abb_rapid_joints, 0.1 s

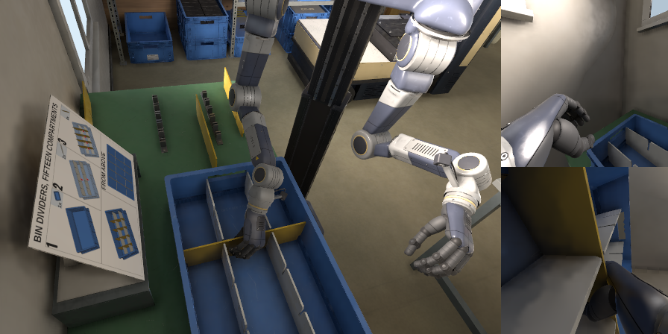R joints -8 15 -37 66 -26 -42 -3, 509 -8 50, 40 -43 -81, 64 76 -9, 11, tips 11 31 125, 20 56 125, 4 57 125, -12 54 121, -27 55 109. L joints 24 6 27 112 54 -70 -13, 469 366 343, 59 -41 -69, -79 -44 -41, 25, tips 15 -27 124, 21 -67 125, 4 -67 125, -12 -67 122, -28 -70 109. Torso joints 756. Base. Camera 900 138 905, -61 -23 -76, -47 88 11
T_ROB_R: MoveAbsJ [-7.7,14.6,-37.1,65.6,-26.3,-42.3,-3.1], vmax, fine, tool0;
T_ROB_R: g_MoveTo 10.6;
T_ROB_R: Set_thumb [11.2,30.8,124.7];
T_ROB_R: Set_index [19.8,56.2,124.7];
T_ROB_R: Set_middle [4.2,56.5,124.8];
T_ROB_R: Set_ring [-12.0,53.6,120.8];
T_ROB_R: Set_little [-27.1,55.2,109.4];
T_ROB_L: MoveAbsJ [23.7,5.9,27.4,112.2,53.9,-70.5,-13.2], vmax, fine, tool0;
T_ROB_L: g_MoveTo 24.7;
T_ROB_L: Set_thumb [15.1,-27.1,124.1];
T_ROB_L: Set_index [21.0,-66.8,125.5];
T_ROB_L: Set_middle [4.1,-66.9,125.4];
T_ROB_L: Set_ring [-12.5,-67.4,121.7];
T_ROB_L: Set_little [-27.7,-69.7,109.3];
Set_torso [755.6];
Set_base [0.0,0.0,0.0];

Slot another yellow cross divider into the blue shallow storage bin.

T_ROB_R: MoveAbsJ [-7.7,14.5,-37.1,65.7,-26.4,-42.4,-3.0], vmax, fine, tool0;
T_ROB_R: g_MoveTo 19.3;
T_ROB_R: Set_thumb [13.6,28.7,124.7];
T_ROB_R: Set_index [20.3,63.1,125.2];
T_ROB_R: Set_middle [4.2,63.3,125.1];
T_ROB_R: Set_ring [-12.0,62.3,121.3];
T_ROB_R: Set_little [-27.0,66.6,109.4];
T_ROB_L: g_MoveTo 24.5;
T_ROB_L: Set_thumb [15.2,-27.3,124.5];
T_ROB_L: Set_index [21.0,-67.1,124.7];
T_ROB_L: Set_middle [4.1,-66.9,125.5];
T_ROB_L: Set_ring [-12.5,-67.3,121.7];
T_ROB_L: Set_little [-27.6,-69.6,109.3];
